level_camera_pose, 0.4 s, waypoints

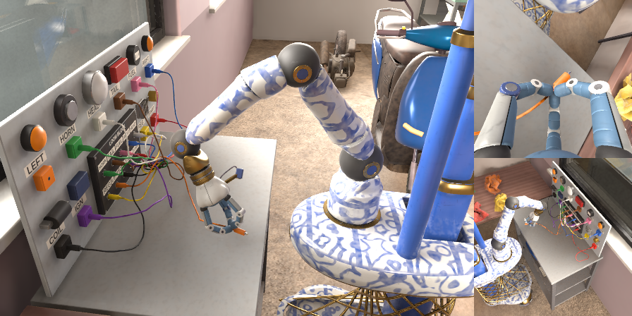R -8 700 817, 46 85 -26, -5 -26 -96, 2, tips 0 -8 132, 9 5 129, -5 6 133. Base. Camera 742, 0 51 86, 100 -1 0
R498675454546585474495474404002t500500500i500500500m500500500 B500500500

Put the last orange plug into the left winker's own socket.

R498669453545585474492474404000t500506496i498499498m507492493
